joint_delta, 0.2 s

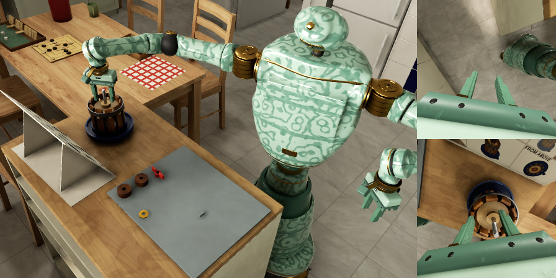R joints 93 92 -76 63 127 -122 -5, 315 -720 187, 0 -1 -100, 31 -95 1, 54. L joints 90 70 -80 126 -128 114 -36, 382 301 149, 1 -1 -100, -81 -59 0, 40. Torso joints 348. Base. Camera 1224 115 1033, -69 -29 -66, -42 91 4

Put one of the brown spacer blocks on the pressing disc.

R481460497533494529558503 B500500500
